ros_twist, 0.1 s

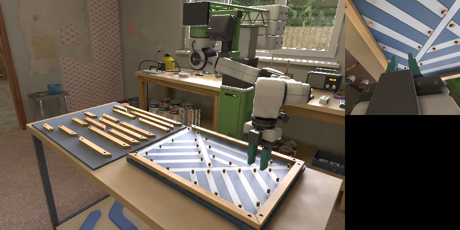R 689 475 84, 0 1 -100, -15 -99 -1, 31. Base. Camera 1324 699 468, -69 -63 -35, -67 74 0

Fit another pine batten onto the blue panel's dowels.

twist: {linear: {x: 0.021, y: -0.288, z: -0.004}, angular: {x: -0.03, y: -0.04, z: -0.67}}
gripper: {position: 0.031}
cmd_vel: {linear: {x: 0.000, y: 0.000}, angular: {z: 0.00}}
